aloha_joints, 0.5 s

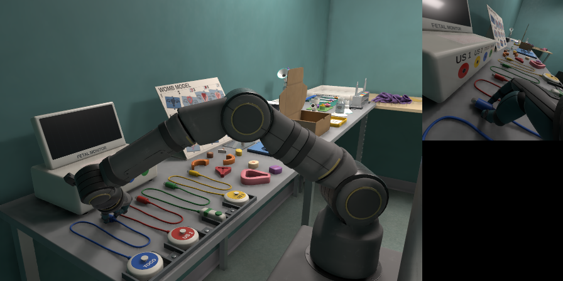R joints -31 47 2 75 -51 71 160, 576 154 12, 50 -3 -87, -7 -100 0, 6, tips 13 26 104, 13 51 105, 5 37 56. Torso joints 520. Base. Camera -9 642 431, 50 -82 -29, -85 -52 0
[-0.543, 0.822, 0.035, 1.305, -0.894, 1.240, 2.792, 0.07, 0.013, 0.026, 0.104, 0.013, 0.051, 0.105, 0.005, 0.037, 0.056, 0.520, 0.000, 0.000, 0.000]

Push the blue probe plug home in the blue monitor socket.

[-0.484, 0.680, 0.015, 1.418, -0.896, 1.198, 2.717, 0.00, 0.013, 0.032, 0.103, 0.014, 0.046, 0.103, 0.005, 0.037, 0.057, 0.520, 0.000, 0.000, 0.000]
